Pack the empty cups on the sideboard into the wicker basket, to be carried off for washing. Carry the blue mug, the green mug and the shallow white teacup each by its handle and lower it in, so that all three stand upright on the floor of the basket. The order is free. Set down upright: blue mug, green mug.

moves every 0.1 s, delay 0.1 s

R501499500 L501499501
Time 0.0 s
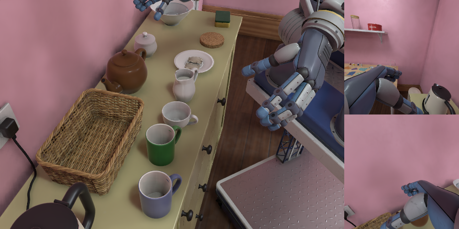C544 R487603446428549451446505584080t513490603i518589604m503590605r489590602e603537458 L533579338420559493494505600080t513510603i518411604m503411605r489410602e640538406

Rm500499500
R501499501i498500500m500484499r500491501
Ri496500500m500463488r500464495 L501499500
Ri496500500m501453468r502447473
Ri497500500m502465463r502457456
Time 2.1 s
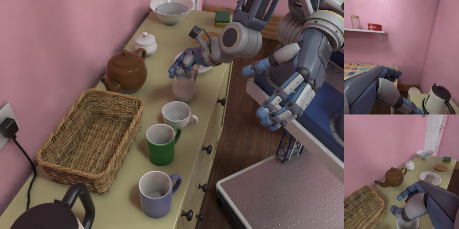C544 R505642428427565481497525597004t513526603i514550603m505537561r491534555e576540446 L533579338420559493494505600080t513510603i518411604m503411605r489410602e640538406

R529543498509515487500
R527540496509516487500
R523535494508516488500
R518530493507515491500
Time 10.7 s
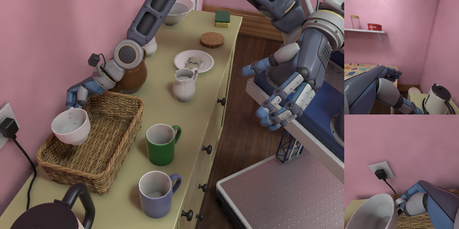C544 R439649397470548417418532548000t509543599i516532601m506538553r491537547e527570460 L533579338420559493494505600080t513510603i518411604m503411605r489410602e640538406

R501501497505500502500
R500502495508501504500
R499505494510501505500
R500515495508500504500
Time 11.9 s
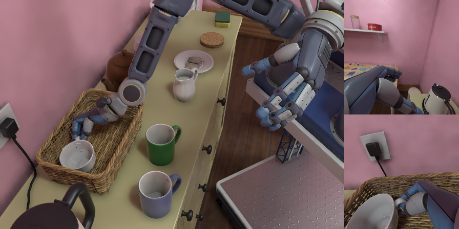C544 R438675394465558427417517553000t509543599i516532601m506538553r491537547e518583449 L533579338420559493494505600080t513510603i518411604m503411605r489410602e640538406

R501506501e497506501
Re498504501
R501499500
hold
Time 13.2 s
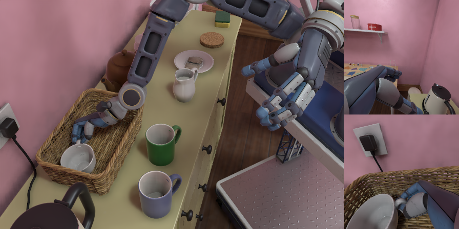C544 R437678396465558426417517553000t507537600i516538601m506537554r491536547e516587451 L533579338420559493494505600080t513510603i518411604m503411605r489410602e640538406

Rt506481502m500500505r500499504
Rt504487501i499502501m500500503r500500504
hold
Rm500500501
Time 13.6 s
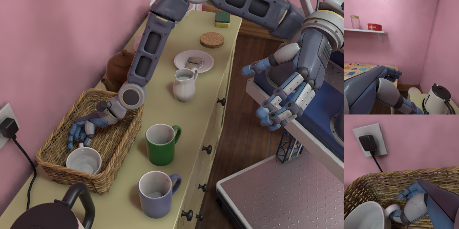C544 R437678396465558426417517553022t515512604i513558605m506536561r491534554e516587451 L533579338420559493494505600080t513510603i518411604m503411605r489410602e640538406

Rt500499500
Rt499501500
Rt498503500
Rt498504501
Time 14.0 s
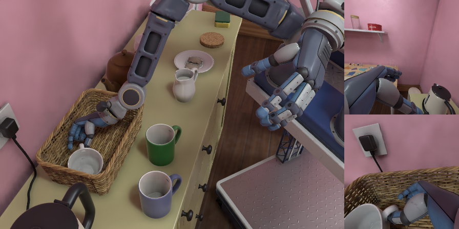C544 R437678396465558426417517553025t516510604i513558605m506536562r491534555e516587451 L533579338420559493494505600080t513510603i518411604m503411605r489410602e640538406

Rt498505501
Rt499505500
Rt499504500
Rt499503500
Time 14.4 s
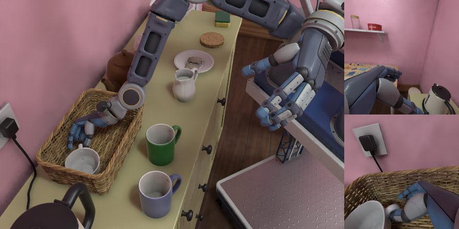C544 R437678396465558426417517553019t513516605i513558605m506536562r491534555e516587451 L533579338420559493494505600080t513510603i518411604m503411605r489410602e640538406

hold
Rt500501500
Rt500501499
hold
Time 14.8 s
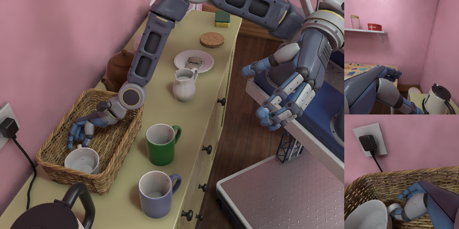C544 R437678396465558426417517553016t512519605i513558605m506536562r491534555e516587451 L533579338420559493494505600080t513510603i518411604m503411605r489410602e640538406

R502500501t501500499
R503501502501500499500t501499500
R504501503501500498500
R504501503501500498500t501498500
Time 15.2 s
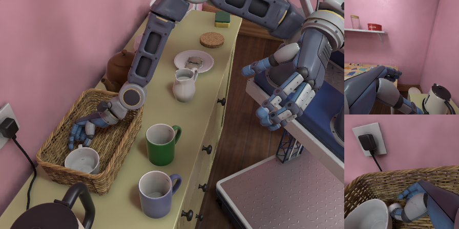C544 R437679396466559427417518553015t512520604i513558605m506536562r491534555e516587451 L533579338420559493494505600080t513510603i518411604m503411605r489410602e640538406

R506500505501500498500
R507498506501499498500
R507495507t500499501
R506494507
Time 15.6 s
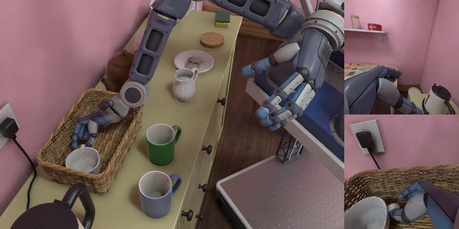C544 R440679398468561427417519553016t513518604i513558605m506536562r491534555e517585451 L533579338420559493494505600080t513510603i518411604m503411605r489410602e640538406

R504492508t500502501
R502492507t500503500
R501494504
hold
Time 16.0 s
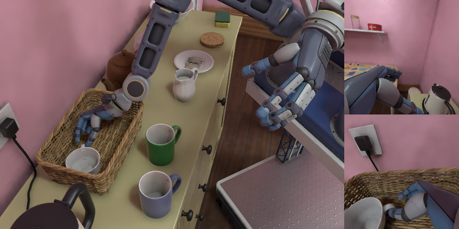C544 R441677401468561427417520553016t513519605i513558605m506536562r491534555e518582454 L533579338420559493494505600080t513510603i518411604m503411605r489410602e640538406

hold
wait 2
R501499501
R501498501
R501490502
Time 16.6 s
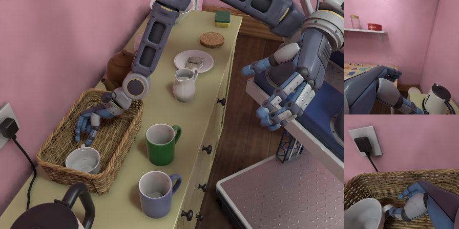C544 R441676401468561427417520553014t513520605i513558605m506536562r491534555e519582454 L532579338420559493494505600080t513510603i518411604m503411605r489410602e640538406

R502480503
R502468503
R503459502
R509455497
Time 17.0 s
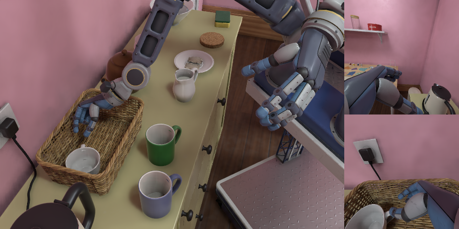C544 R442666402468561427417520553014t513520605i513558605m506536562r491534555e522576455 L532579338420559493494505600080t513510603i518411604m503411605r489410602e640538406

R518456492
R527466487
R532479485
R530487486
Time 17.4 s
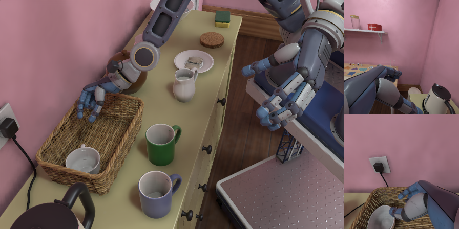C544 R450650398468561427417520553014t513520605i513558605m506536562r491534555e534562451 L533579338420559493494505600080t513510603i518411604m503411605r489410602e640538406

R525490488
R515494493
R506497498
hold
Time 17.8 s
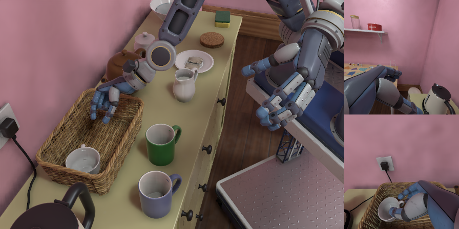C544 R458647394468561427417520553014t513520605i513558605m506536562r491534555e541556447 L533579338420559493494505600080t513510603i518411604m503411605r489410602e640538406

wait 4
R500499501
hold
hold
hold
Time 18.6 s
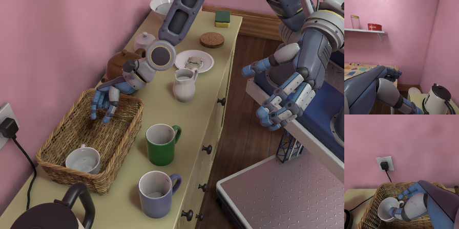C544 R458647394468561427417520553014t513520605i513558605m506536562r491534555e541556447 L533579338420559493494505600080t513510603i518411604m503411605r489410602e640538406

Rt500499500i500502500m500500501
Rt500494501i500509502m499501506r500499503
Rt500483501i500519501m498508526r500499518
Rt500475499i503523499m497532539r498519541
Rt500476497i503520497m498545534r498549542
Ri505513498m500542517r498551526
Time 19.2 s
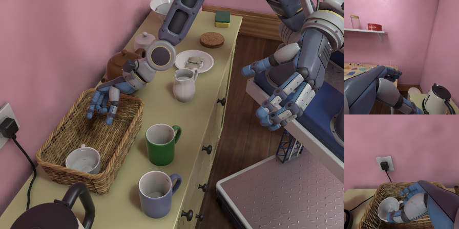C544 R458647394468561427417520553043t513505606i513576607m504545589r491534577e541556447 L533579338420559493494505600080t513510603i518411604m503411605r489410602e640538406

Rm501524503r500536506
Rt500497500m501512500r500516499
Rr500508499
hold
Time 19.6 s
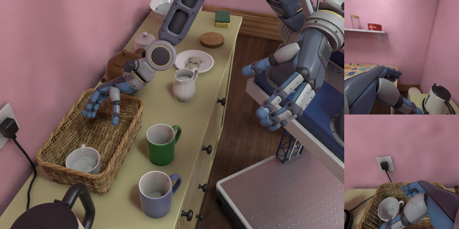C544 R458647394468561427417520553080t513489603i518588605m503587606r489586603e541556447 L533579338420559493494505600080t513510603i518411604m503411605r489410602e640538406

hold
R510502495503503499500t500510501i500489500m500490499r500490500
R520505489505507498500t500516501i500488500m500488499r500488500
R531507484507509498500t500515501i500489500m500489500r500489500
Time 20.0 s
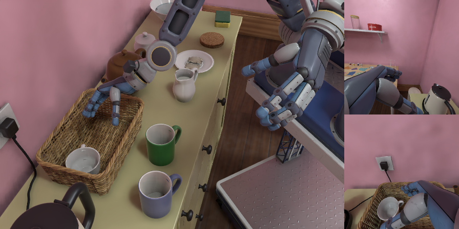C544 R460648394468562429418519554080t513492604i518585606m504587606r489587603e542556445 L533579338420559493494505600080t513510603i518411604m503411605r489410602e640538406

R537509482508511497500t500512500i500489500m500488500r500489500
R537509481509513497500t500513500i500487500m500488500r500489500
R535509481510514496500t500512500i500488500m500488500r500489500e519502467
R535509481511515494500t500503500i499500500m500495500r500492500e509505477
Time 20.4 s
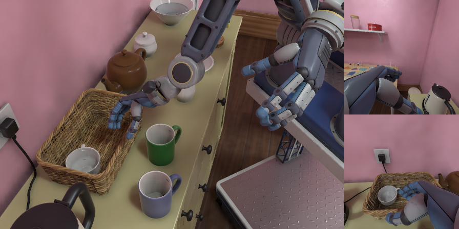C544 R473652386460571442429516568047t513510605i518568606m504570605r489572603e553554428 L533579338420559493494505600080t513510603i518411604m503411605r489410602e640538406

R539511479511518492500t501511498i500494499m500497499r500492500e504509477
R544513477512519491500t500503500i500496500m500495500
R545514476511517490500
R542512478508515491500i500500501m500499500
